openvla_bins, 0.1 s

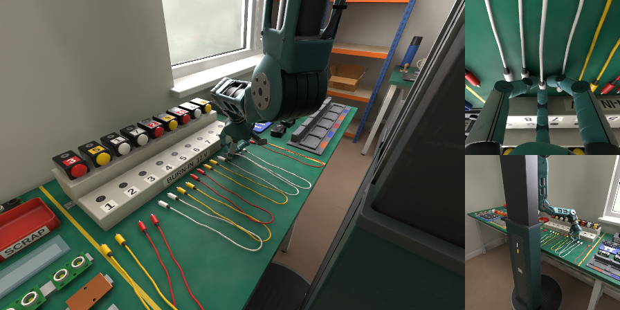R -7 -9 744, -23 68 69, -91 10 -41, 18, tips 0 -17 152, 15 9 152, -15 9 152. Base. Camera 442, 2 -82 -58

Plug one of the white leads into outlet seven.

126 128 128 128 127 129 22 128 128 128 128 128 128 128 128 128 128 128 128
